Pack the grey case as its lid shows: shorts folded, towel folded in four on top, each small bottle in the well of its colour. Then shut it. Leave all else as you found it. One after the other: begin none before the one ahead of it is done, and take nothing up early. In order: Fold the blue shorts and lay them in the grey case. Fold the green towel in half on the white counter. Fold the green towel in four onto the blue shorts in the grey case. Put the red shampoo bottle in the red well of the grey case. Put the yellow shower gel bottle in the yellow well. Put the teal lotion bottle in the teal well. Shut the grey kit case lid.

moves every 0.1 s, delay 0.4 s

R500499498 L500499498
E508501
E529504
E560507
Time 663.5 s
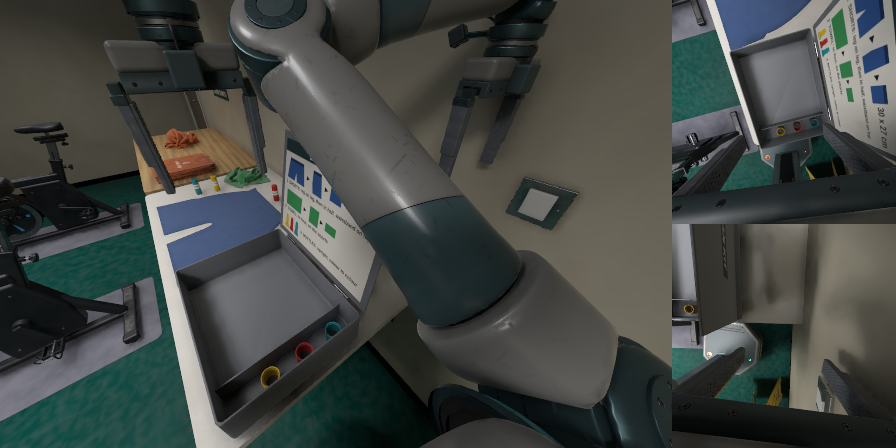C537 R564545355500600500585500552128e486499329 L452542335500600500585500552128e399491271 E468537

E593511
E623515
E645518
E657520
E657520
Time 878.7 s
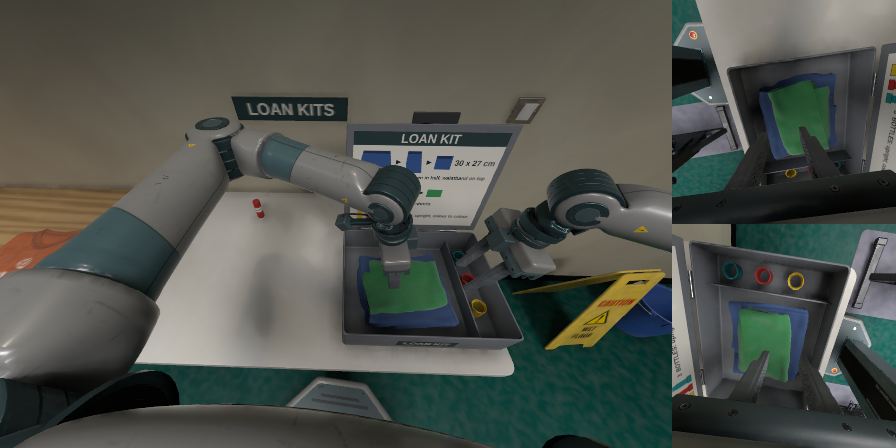C549 R577623315480598506497505400050e660556262 L534623316520598504503495600051e444559349 E507549

L470509509499500494500
L457514514498500492500
L454514515498500492500
L455514515498500492500
L457514514499500492500
L457514514499501492500
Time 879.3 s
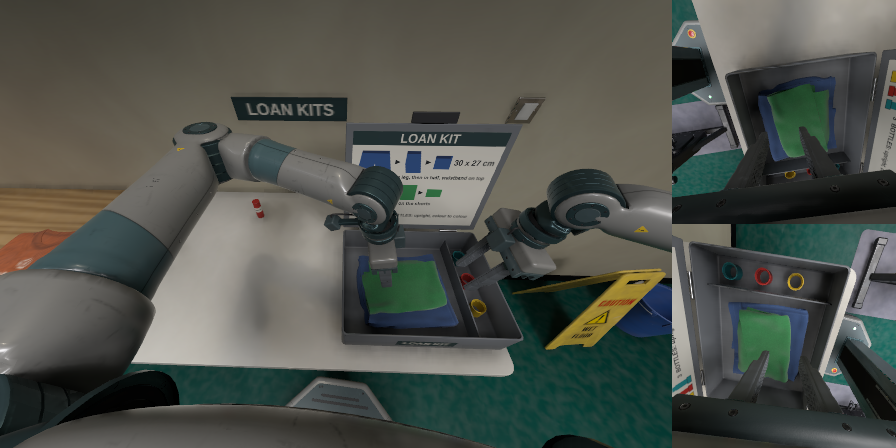C549 R577623315480598506497505400050e659556262 L526626319525597503503496600051e430563348 E507549

L456514514498501492500e429512471
L455513514498500492500e430509467
L457515514498500491500e436508464
L468524513499500491500
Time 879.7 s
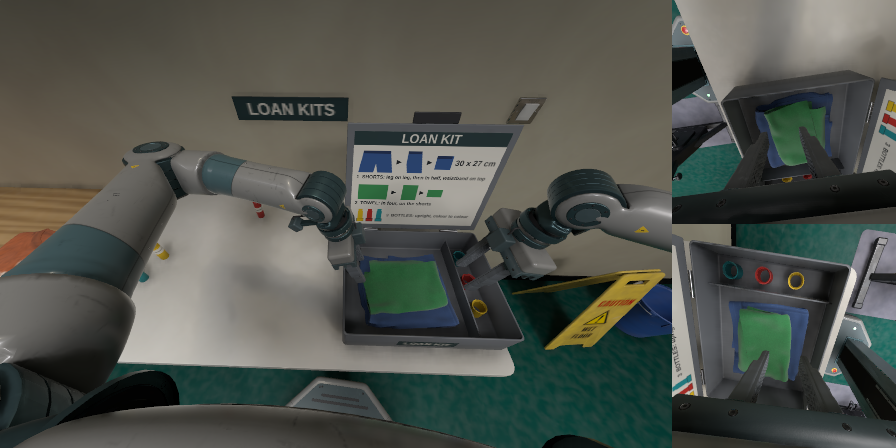C549 R577623315480598506497505400050e660556262 L512631324534594501503498600051e406570342 E507549

L480533512499500490500
L489541511500500490500
L492543511500500490500
L492543511500500490500
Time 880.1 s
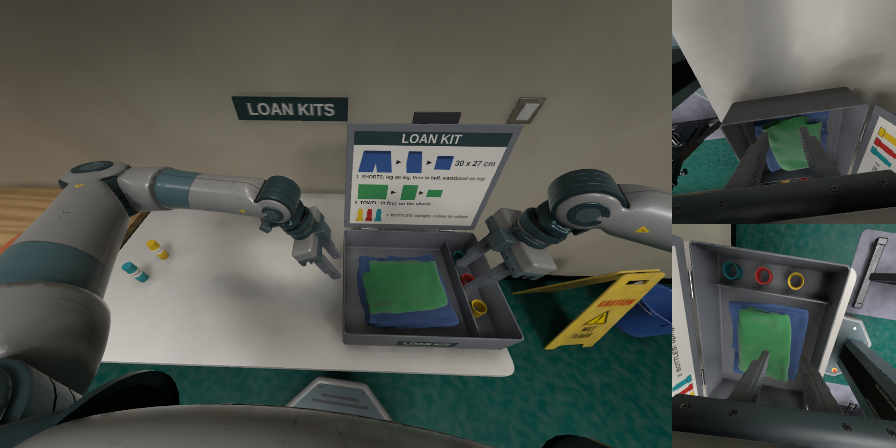C549 R577623315480598506497505400050e660556262 L498636329544590499503500600051e384573331 E507549

L492543510500500489500
L492543510500499489500e486521479
L492540509501499490500
L494527507501499493500
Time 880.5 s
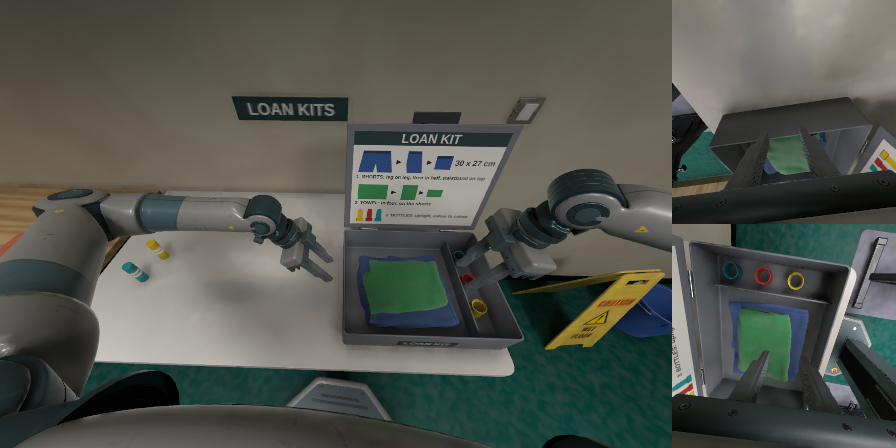C549 R577623315480598506497505400050e660556262 L495651333554584498503500600051e375583321 E507549

L497514503
hold
hold
hold
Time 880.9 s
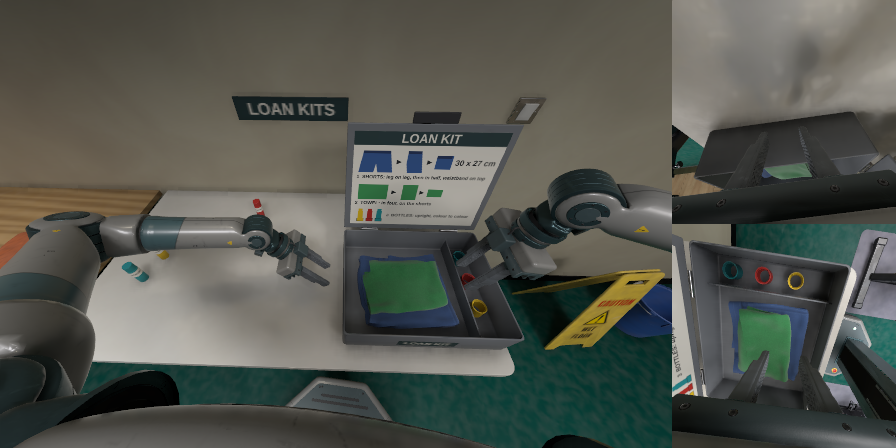C549 R577623315480598506497505400050e661556262 L492664337563577498503500600051e371589315 E507549

hold
hold
L500499499
L501499498
hold
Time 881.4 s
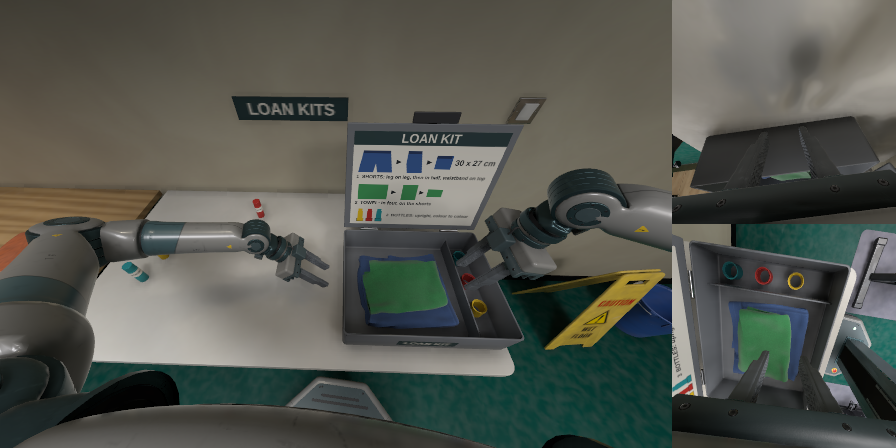C549 R577623315480598506497505400050e660556262 L492665337564577499503500600051e371590314 E507549

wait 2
L501488493500505503503
L502477487501511507505
L503468482502515509500
L504467480502516510500
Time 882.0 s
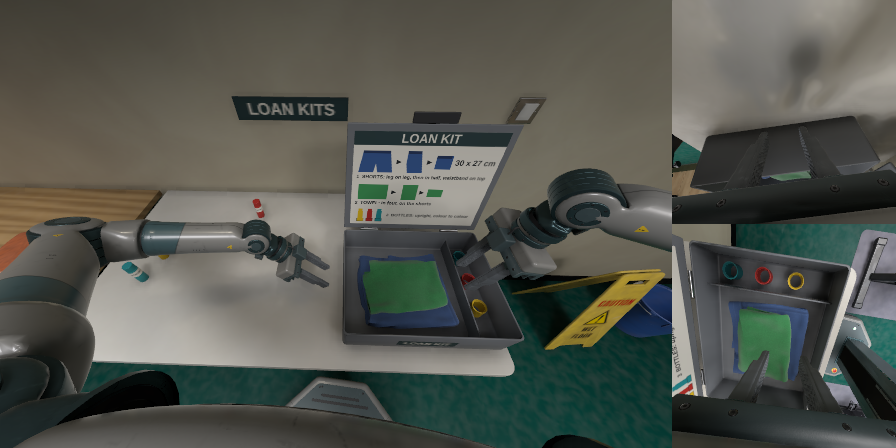C549 R577623315480598506497505400050e660556262 L493665337564577499503500600051e371590314 E507549

L503467480502515510500
L503466481502515511505e520473526
L502466481502516511500e523471527
L504468481502516511500
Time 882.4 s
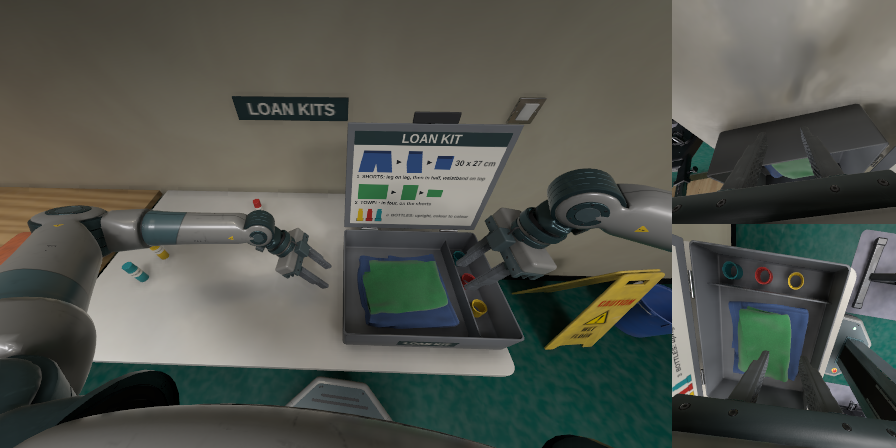C549 R577623315480598506497505400050e660556262 L493657332557582492517499599056e374584320 E507549

L510479481504518510500
L518490481505519508500
L524499482507521507500
L526501483507521507504
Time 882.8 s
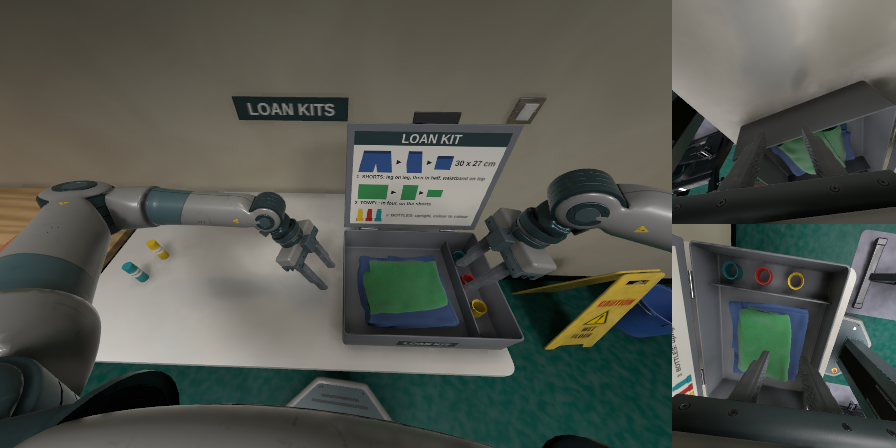C549 R577623315480598506497505400050e660556262 L494646326544589485534499594061e381575328 E507549

L526501484508522507500
L526501484507521507500
L526501483507521506500
L526501483507521506503e558491517
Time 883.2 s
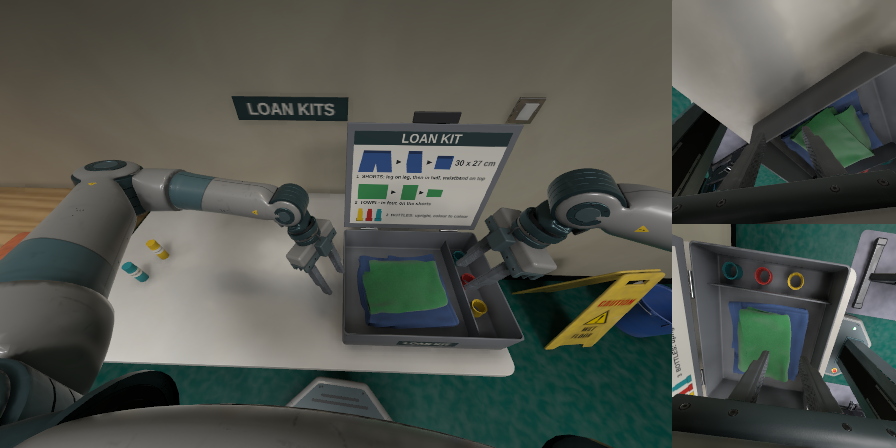C549 R577623315480598506497505400050e660556262 L502643320531593483556497583065e396572338 E507549

L525502483507521506500e558488515
L525501485508521506500e559488512
L526501485508521506500
L526501485508521507500
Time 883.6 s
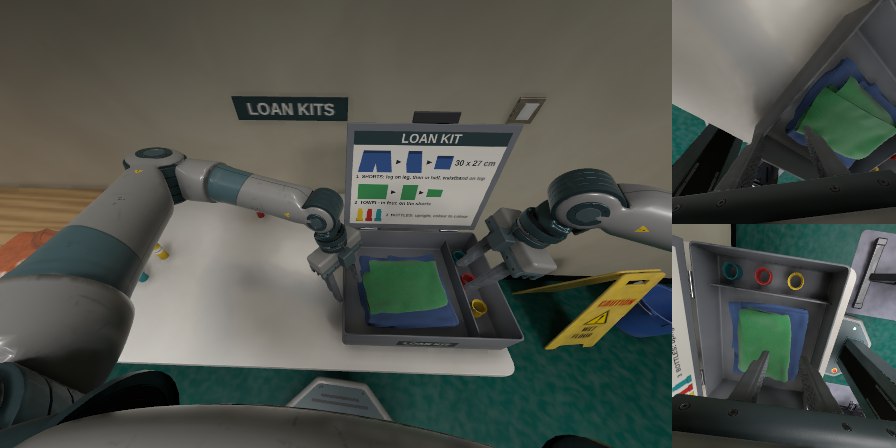C549 R577623315480598506497505400050e660556262 L511644315520597484575496566068e415570345 E507549

L526501485508521507500
L525502485507521506503
L524510488506520504500
L523518492504518502500
